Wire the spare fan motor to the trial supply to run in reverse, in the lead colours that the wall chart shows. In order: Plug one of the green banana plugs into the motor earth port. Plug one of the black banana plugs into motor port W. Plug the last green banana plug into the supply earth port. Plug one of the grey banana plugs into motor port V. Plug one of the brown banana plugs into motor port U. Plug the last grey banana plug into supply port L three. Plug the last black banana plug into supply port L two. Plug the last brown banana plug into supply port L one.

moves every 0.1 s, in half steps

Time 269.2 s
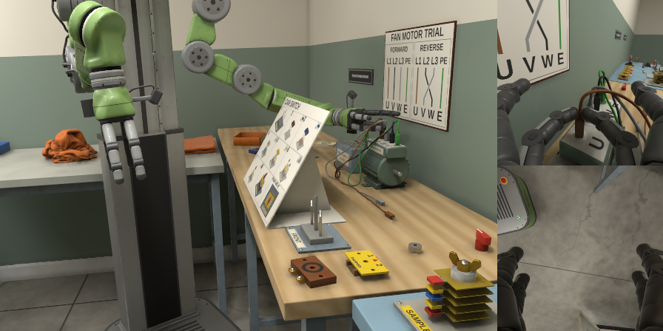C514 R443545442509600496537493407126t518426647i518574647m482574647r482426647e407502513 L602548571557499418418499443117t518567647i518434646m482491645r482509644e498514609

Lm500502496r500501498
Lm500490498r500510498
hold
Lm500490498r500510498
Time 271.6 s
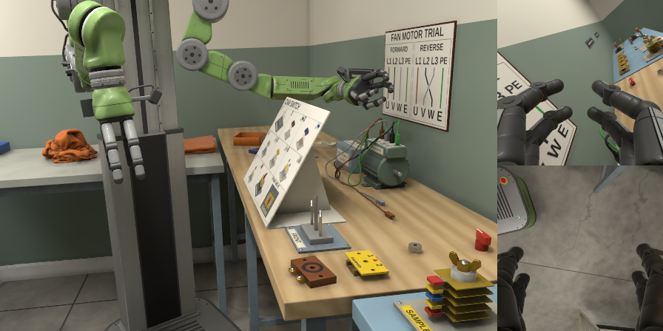C514 R442545442509600496537493407126t518426647i518574647m482574647r482426647e407502513 L596522554540497408436571470029t518520646i518475647m482483646r482517646e496510606

L493482443532508456500t500497499i500504499m500504499r500496499
L493490446534506458500t500486495i500517493m500520492r500480492
L491496447535506457500t500499500i500503500m500499500r500500501
L488502449538508460500t500496499i500508498m500506498r500495498e498492487
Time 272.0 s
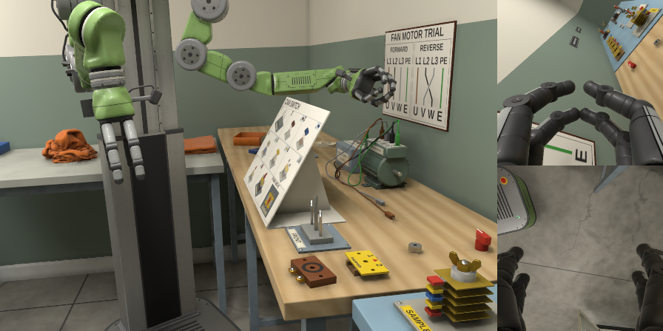C514 R443545442509600496537493407126t518426647i518574647m482574647r482426647e407502513 L595521542536508407461592493011t518512644i518485644m482491644r482509644e496510603

L487506452540508460500t500506503i500497504m500490504r500510504e498490487
L487512455542508462500i500498502e496494488
L487518455541508465500e498498487
L486520458544510468500e499496486
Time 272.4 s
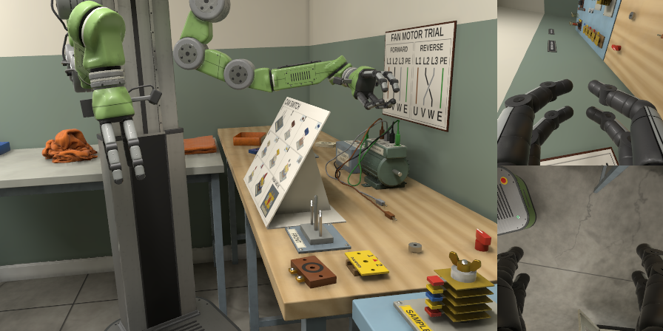C514 R442545442509600496537493407126t518426647i518574647m482574647r482426647e407501513 L593525532535527410488596524017t518516647i518483646m482484647r482516647e495509600

L486526461545512470500e502494486
L486530463546514471500e504492485
L485532466547516473500e507492482
L486534471547518476500e511492482
